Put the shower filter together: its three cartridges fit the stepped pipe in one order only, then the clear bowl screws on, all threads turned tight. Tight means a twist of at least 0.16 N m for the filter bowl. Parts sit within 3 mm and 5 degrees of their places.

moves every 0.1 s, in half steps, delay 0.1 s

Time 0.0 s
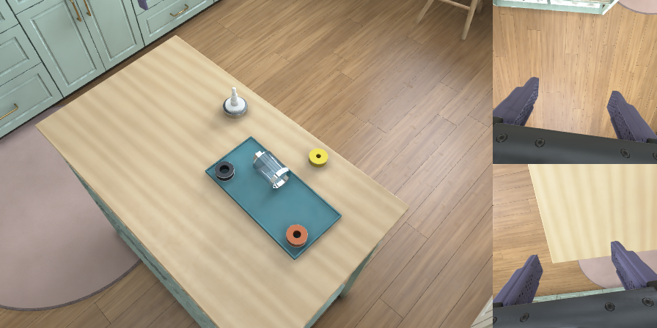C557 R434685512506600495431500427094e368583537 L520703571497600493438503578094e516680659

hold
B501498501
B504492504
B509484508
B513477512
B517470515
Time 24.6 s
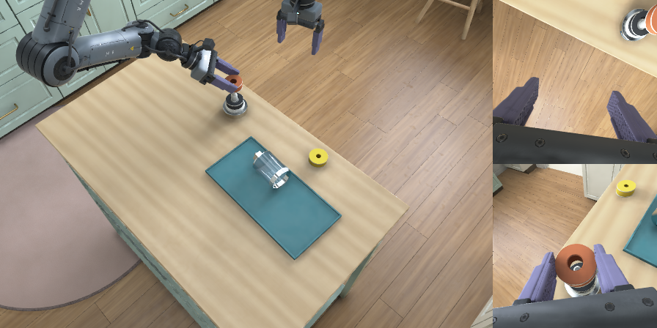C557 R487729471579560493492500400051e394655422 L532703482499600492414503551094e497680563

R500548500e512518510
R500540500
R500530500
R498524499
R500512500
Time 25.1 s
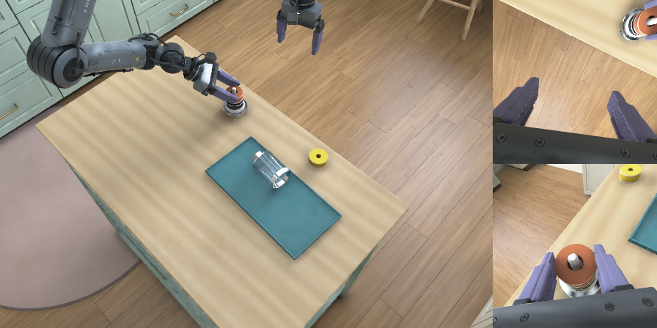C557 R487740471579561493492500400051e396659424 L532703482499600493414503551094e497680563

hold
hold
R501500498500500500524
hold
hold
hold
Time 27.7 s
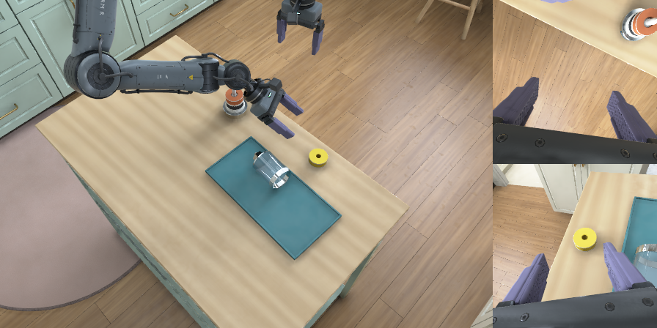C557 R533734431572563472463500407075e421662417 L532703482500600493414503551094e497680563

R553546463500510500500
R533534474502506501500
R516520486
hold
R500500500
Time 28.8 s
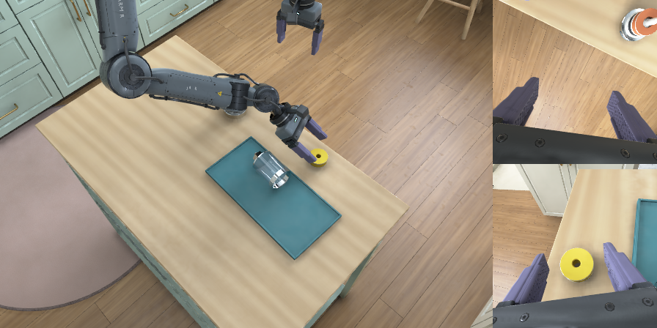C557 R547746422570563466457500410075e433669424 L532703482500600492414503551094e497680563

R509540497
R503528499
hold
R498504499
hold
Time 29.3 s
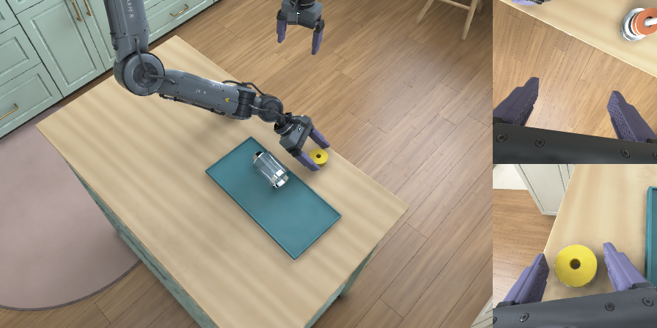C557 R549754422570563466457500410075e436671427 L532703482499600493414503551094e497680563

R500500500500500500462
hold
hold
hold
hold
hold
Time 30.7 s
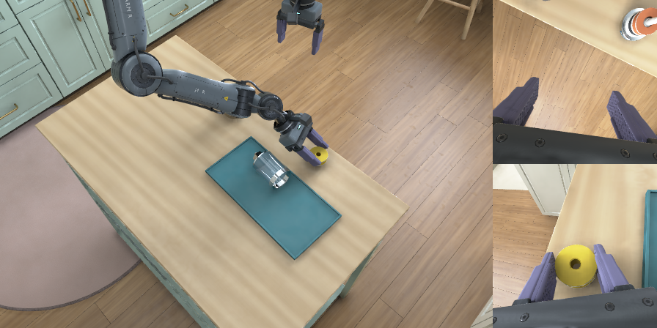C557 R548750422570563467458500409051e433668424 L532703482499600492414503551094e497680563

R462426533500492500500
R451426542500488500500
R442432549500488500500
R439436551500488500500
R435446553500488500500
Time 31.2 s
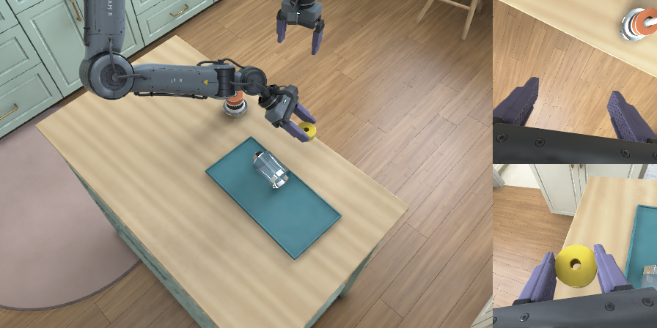C557 R535729433573563473466499406051e418659414 L532703482499600492414503551094e497680563

R430458557500488500500
R427472562500488500500
R423482564500486500500
R420492565501488498500
R420498565501488498500
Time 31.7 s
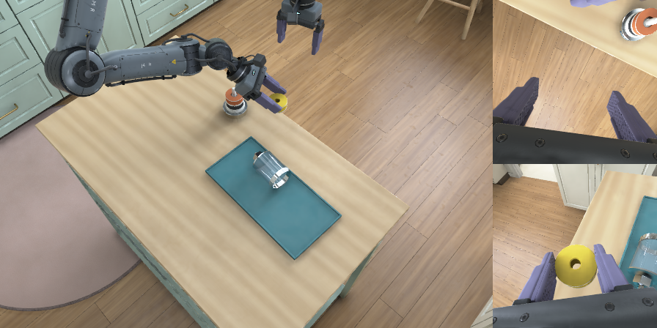C557 R515720450575564483478500402051e406652413 L532703482499600492414503551094e497680563

R420502565498488499500
R421504563498490499500
R428514560500490500500
R438524553500490500500
R455522537500492500500
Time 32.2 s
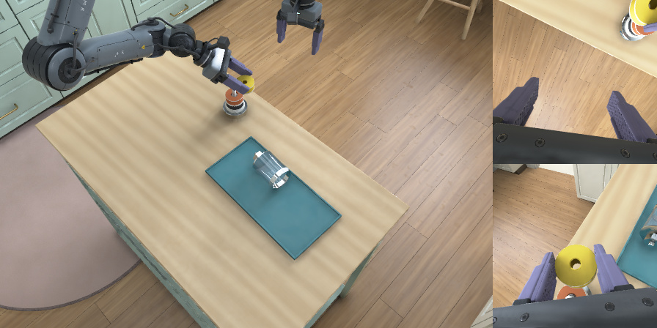C557 R493722467577563491488500401051e396653418 L531703482499600492414503551094e497680563

R473518523500494500500
R489510510
hold
hold
R500508500
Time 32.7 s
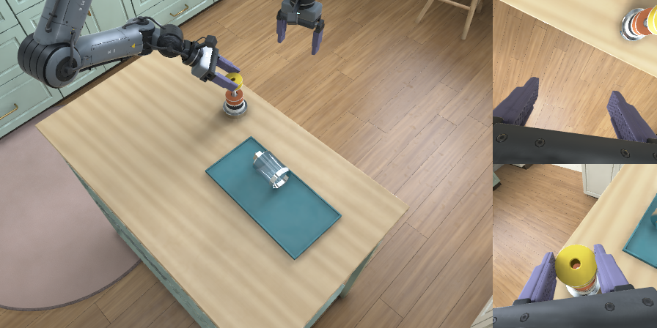C557 R488725471577563493492500400051e395653419 L532703482499600492414503551094e497680563

R500516500
R500526500
R500534500
R500532500
R500524500
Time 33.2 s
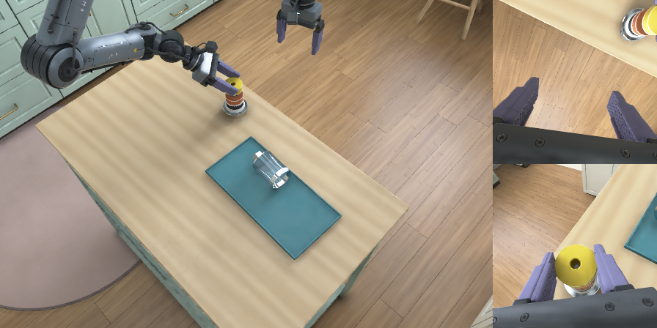C557 R488732471577563493492499400051e396656421 L532703482499600493414503551094e497680563

R501520498
R500516500
R500508500
hold
hold
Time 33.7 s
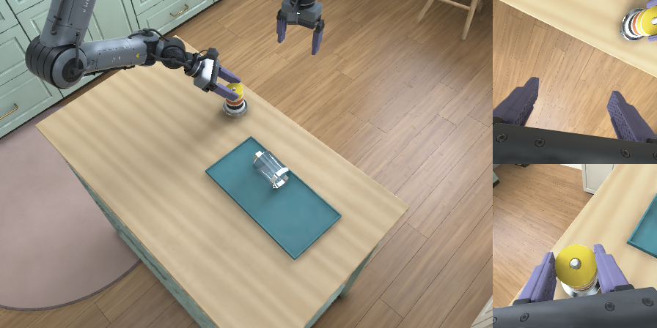C557 R488736471577563493492500400051e396657422 L532703482499600492414503551094e497680563

R498502499500500500524
hold
hold
hold
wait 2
R497494501 L504500500502512494500
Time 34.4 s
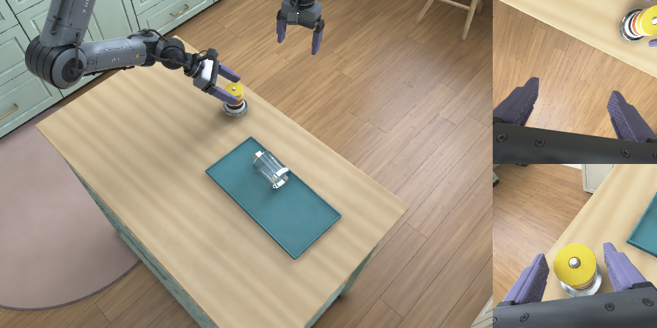C557 R488736471577563493492500400075e396657422 L532703482499600492414503551094e497680563

R489484502 L509500501503536481500
R475468503 L515498503508562469500
R458448502 L521498501514582464500
R469448482501508503519 L522498500518592464500
R502466449502522504500 L522496500523596465500
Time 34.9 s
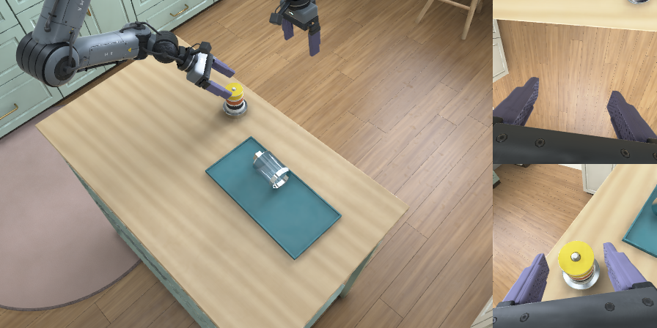C557 R481727471577563493491500400075e392650419 L535703482521598495455514588094e506680569

R533484424502530504500 L523496501526596467500
R546496413504532505500 L523496501528594471500
R547500409503534507500 L520496499530592476500
R547502409503534507500 L516498498531592482500
R546502411503534507500 L516498498529592485500
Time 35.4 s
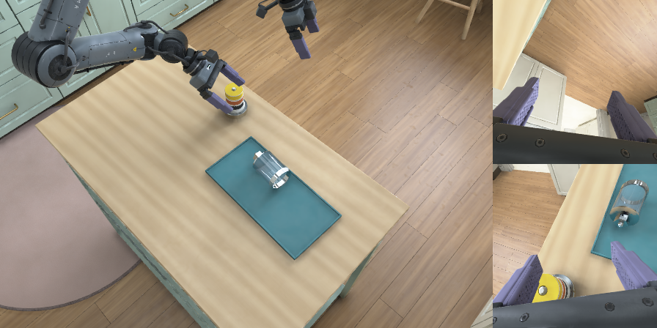C557 R491724449569568473463502407094e397650415 L541702482542590490545489588094e513678574

R547502409503536507500 L514498497526590486500
R545508412503534507500 L514498497526590486500
R543514416503534507500 L514498497524590485500
R538524422503534507500 L510498495521590485500
R534536432504532505500 L511498498518590483500e469508492
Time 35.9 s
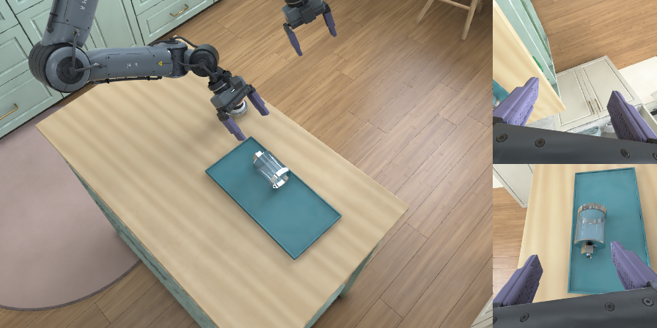C557 R503727425552572455434501425094e405653414 L545701481539589475592464517094e507681576

R526536445502526504500 L511498498516590479500
R518526464501516503500 L512500496514588478500
R509516482501508503500 L512498496512586477500
R503506492 L510498495509586475500e512498503
L510498495505586470500e547490530
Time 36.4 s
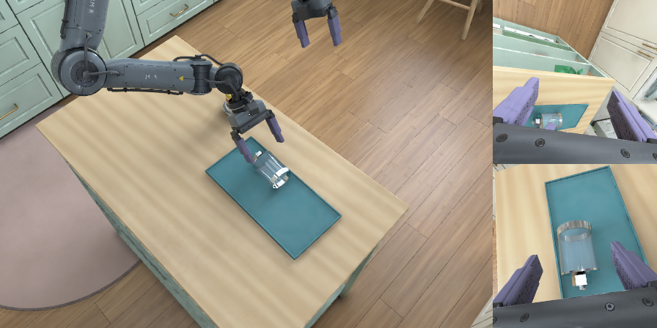C557 R508734414541575448422500438094e409658417 L548701480528586457562450439094e505681574

L513496499503584466500e586478558
L513496499499582464500e589472569
L511496498499580461500e568470568
L509496497497576457500e551472561
L512496496493574455500e541474558
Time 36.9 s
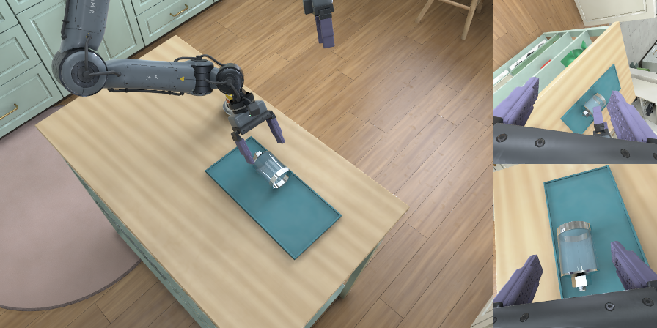C557 R509734414541575448422500437094e409658417 L551700479516579441481444420094e525674590

L514496497492574450500e533474552
L512494496491572444500e529476547
L512494496490568441500e525476542
L513496499491566437500
L513496499491558440500
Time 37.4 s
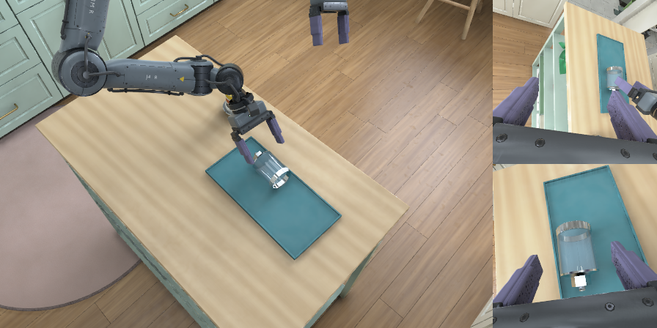C557 R509734414541575448422500437094e409658417 L555699478509568427413470462094e533667603

L510498499492544450500
L507498500496528466500
L503498499498512484500
hold
hold
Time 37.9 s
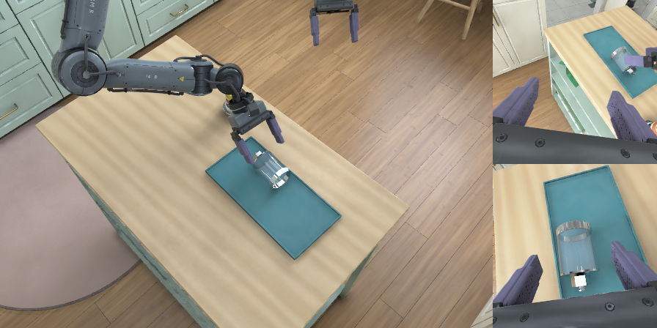C557 R509734414542575448422500437094e409658417 L557698478508561422400501491094e535664606

hold
R504506493
R511516486
R516528482501502498500
R515540484
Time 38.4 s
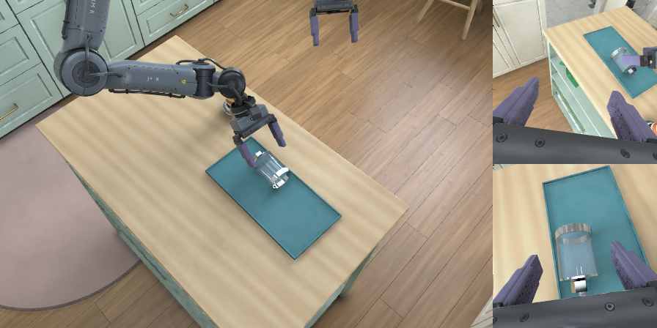C557 R511738411542575448422500438094e410660418 L556698478508561421400500491094e535664606

R509546489
R502544497
R500534500
R500524500
R500512500
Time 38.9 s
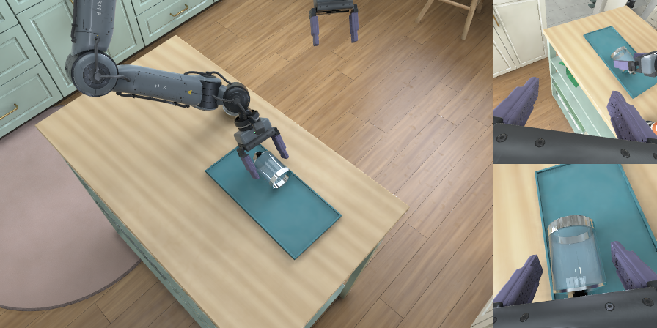C557 R512748410542575448421501438094e413664422 L556698478508562422400500491094e535664606

hold
hold
R498500499498500499460
R498500499498500499460
R500500500500500500460
hold
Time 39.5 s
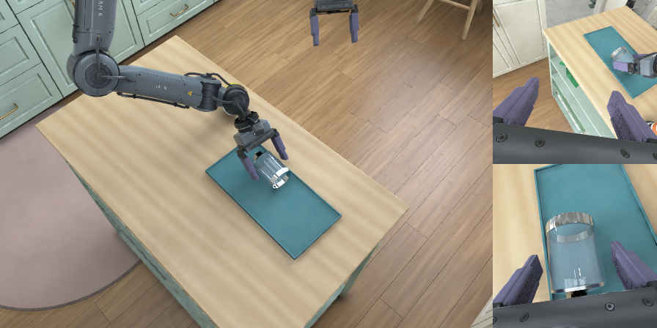C557 R512749410542574448422501438086e413664422 L556698478508562422400500491094e535664606

R500500500500500500468
hold
hold
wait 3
R500486500
R499466502503500499500 L499502502
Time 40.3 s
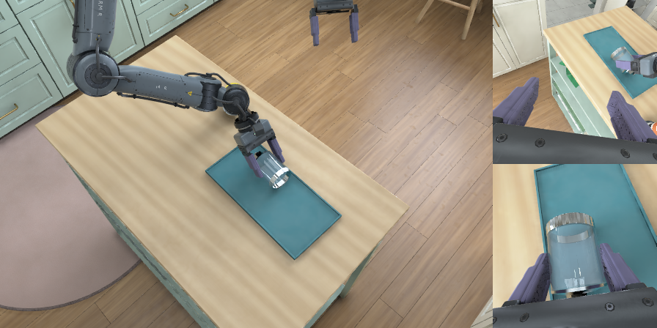C557 R512748410542574448422501438067e413664421 L556698478508562422400500491094e535664606

R496442509510504495500 L490508501499502502500
R492426523523508491500 L476518501497504501500
R487424539540514483500 L455534504494506501500
R484430551552520479500 L436546506492510502500
R479440555557522482500 L427554510490510501500
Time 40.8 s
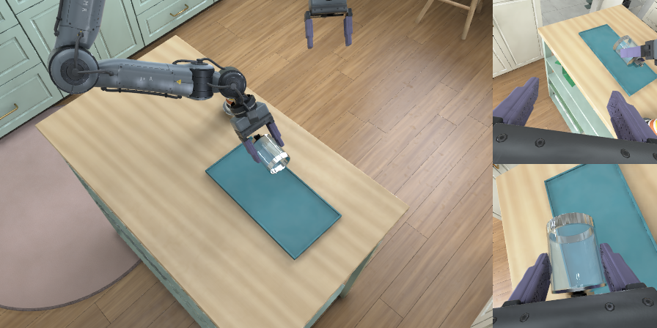C557 R510731416546580462418522448067e399657421 L549704479504559419400499495094e530667610

R477446554556522486500 L427556510491510499500
R475454558557522489500 L422558509490512501500e452522519
R472462563559524493500 L421558508490512501500e453520515
R469470570563526498500 L420560510490512501500e456516512
R467476576564526501500 L420560510490512501500e460514507
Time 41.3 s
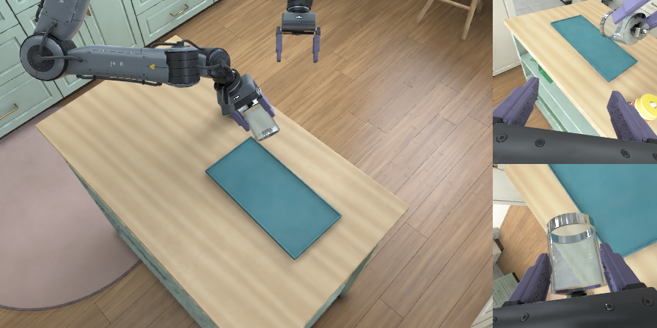C557 R503717433551586497415551488067e390657428 L527720481494552415400499506094e517672615

R465484580563526505500 L420560510490512501500e462516504
R463492583563524510500 L418560509490512501500e465516499
R463496583563524512500 L420560510492512502500e467514495
R463500583563524517500 L420560510492512502500e485508490
R463508583561522520500 L420558510490512501500e508502484
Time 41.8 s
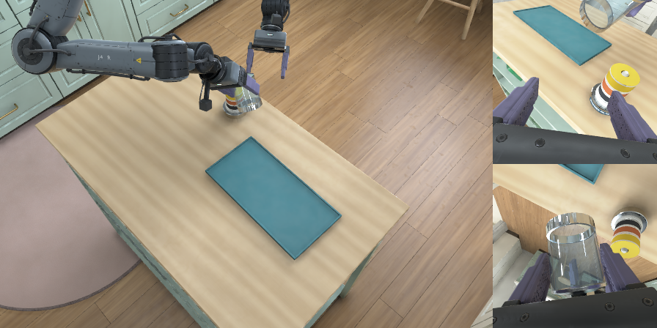C557 R493714455549580535414536537067e385657433 L505737484483544412402499518094e509676614

R467514576558518521500 L430552509490512501500e519502479
R473518561547514519500 L449540510494508501500e519502479
R481516540532510516500 L466526504497504501500e515500484
R490510522518504509500 L483512501497504501500e509500489
Le502500497
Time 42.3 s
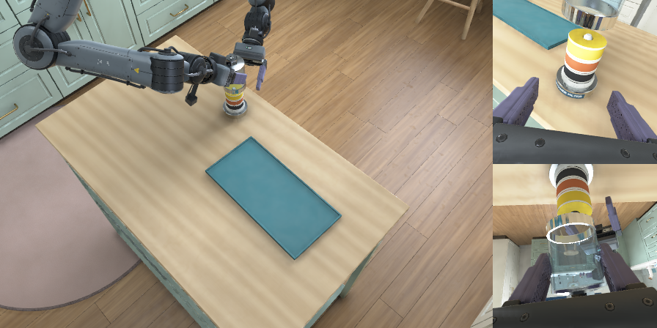C557 R485718472543567560418501557067e384660438 L489748486476538411403500526094e513676609

hold
R498498499500500500500
R498500499
R500506500 L500500500
R500516500
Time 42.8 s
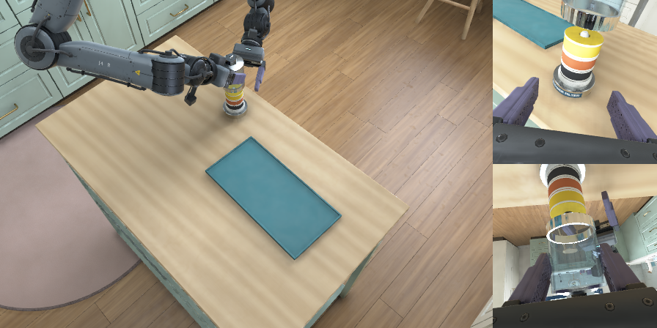C557 R485718472543567561418500557067e384660438 L489748486475537411404500526094e513676609

R500528500
R500538500
R500544500
R500546500
R501546498
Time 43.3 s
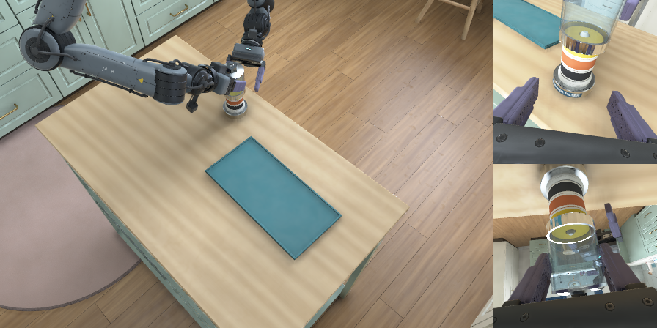C557 R485728472543567561418500557067e386663440 L489748486475537411404500526094e513676609

R501546498
R498540499
R498532499
R500524500
R500518500
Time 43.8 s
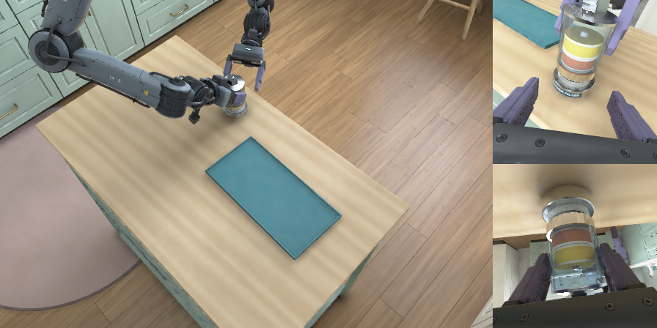C557 R485739471543567561418500557067e389665442 L489748486475537411404500526094e513676609

R500510500
R500504500
hold
hold
R500500500500500500500
hold
hold
hold
R500500500500500500524
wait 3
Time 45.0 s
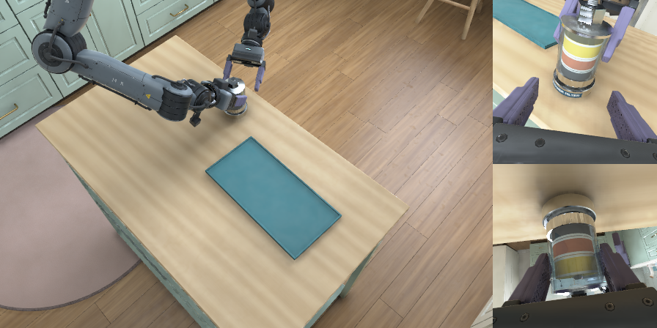C557 R485741472542567561418500557067e389666442 L489748486475537411404500526094e513676609

hold
hold
hold
hold
R498498499
R496490495497500501500
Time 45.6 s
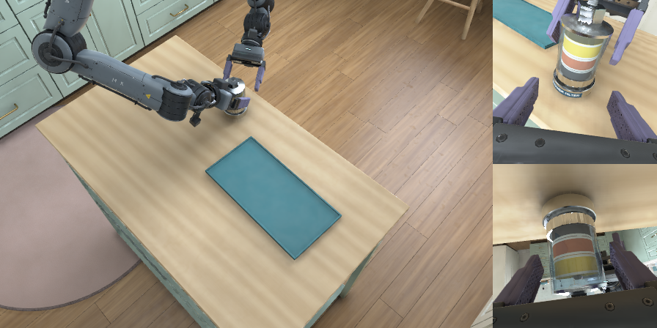C557 R485741472542567561418500557091e389666442 L489748486475537411404500526094e513676609

R495482492491500503500
R497486498475500517500
R501492503460500529500
R504492505455500533500
R502492504455500533500
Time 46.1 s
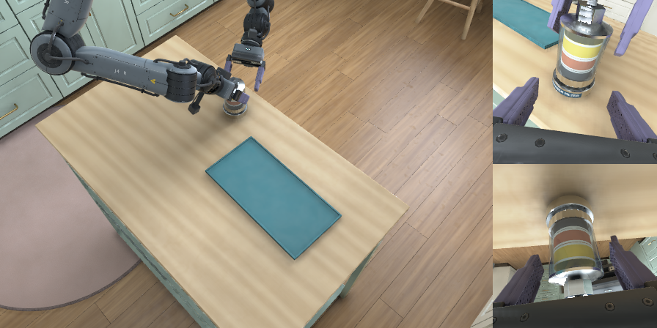C557 R485737471528587540418500557091e392666439 L489748486475537411404500526094e513676609

R502494501463500524500
R504496500476498515500e560516477
R499498502480498516500
R503494502481498514500e573510471
R506494506482496512490e594484432
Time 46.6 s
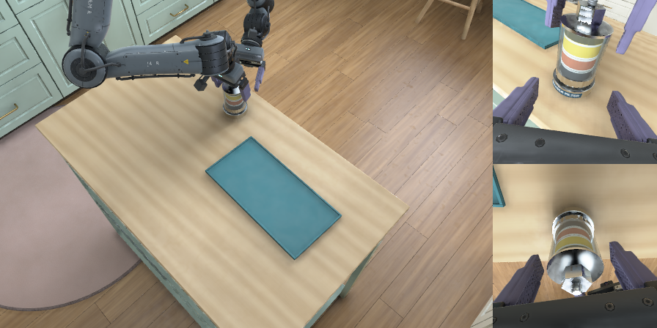C557 R486735473510598515417500556091e410671433 L489748486475537411404500526094e513676609

R501498498482488510500e612460408
R498498496485480509500e617450414
R497498501486474510500e623446432
R497498501486470510500e624444452
R499498497491450506500e606440461
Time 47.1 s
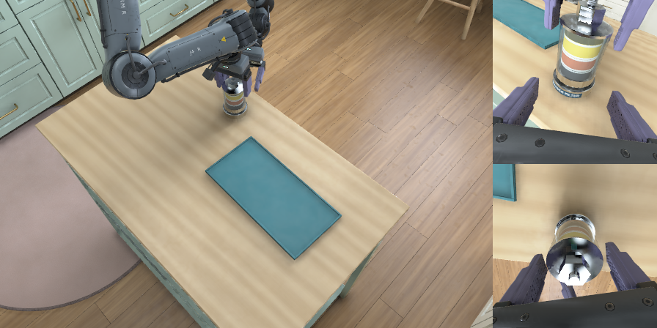C557 R486735472502600501408502539081e442657412 L490748486475537411404500526094e513676609

R498500499498422503500e583434463
R497500501501408503500e569436471
R499500502502404501500
R499500502500404500500e522480492
R497502501500404500500
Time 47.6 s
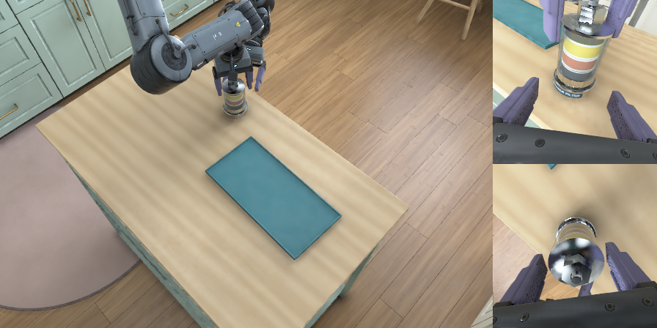C557 R485735472501600500410501457081e457645406 L489748486475537411404500526094e513676609

R500500500500404500500
R500500500500406500500
R499500502500406500500
R499500502500404500500
R500500500500404500500e520482499
